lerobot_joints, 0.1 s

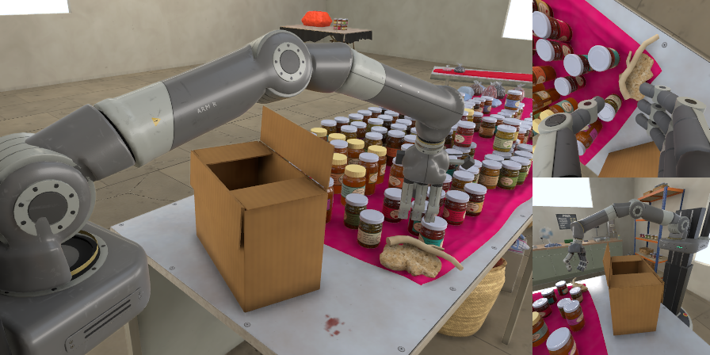R joints 17 68 -22 45 19 69 103, 820 -297 192, 30 9 -95, -91 -29 -31, 56, tips 0 -41 176, 30 38 178, 0 39 178, -30 39 178. Torso joints 897. Camera -188 -499 687, 77 49 -41, 55 -84 2
{"j1.pos": 17.0, "j2.pos": 68.1, "j3.pos": -22.1, "j4.pos": 45.2, "j5.pos": 18.9, "j6.pos": 69.2, "j7.pos": 102.8, "grip.pos": 37, "thumb_x.pos": 0.0, "thumb_y.pos": -40.6, "thumb_z.pos": 175.7, "index_x.pos": 30.3, "index_y.pos": 38.2, "index_z.pos": 178.2, "middle_x.pos": 0.0, "middle_y.pos": 38.5, "middle_z.pos": 177.9, "ring_x.pos": -30.3, "ring_y.pos": 38.5, "ring_z.pos": 177.9, "t1.pos": 897.2}

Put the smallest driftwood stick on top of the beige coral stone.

{"done": true}
